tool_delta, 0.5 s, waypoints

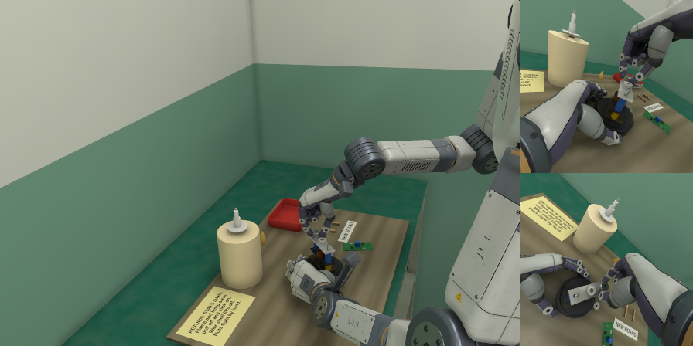R 96 584 892, 0 100 1, -93 -1 37, 7, tips 15 30 124, 16 60 125, 6 44 73, -10 41 64, -21 40 59. L 101 660 842, 38 50 78, 82 20 -53, 88, tips 15 5 124, 21 -98 126, 4 -98 125, -12 -99 121, -28 -98 106. Base. Camera 696, -3 43 90, 100 6 0

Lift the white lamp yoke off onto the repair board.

R501501497500500466493t502516496i502486495m500500495r500500495l501500496 L500500500500500500501t500500501i500500500m500500500r500500500l500499499 B500500500
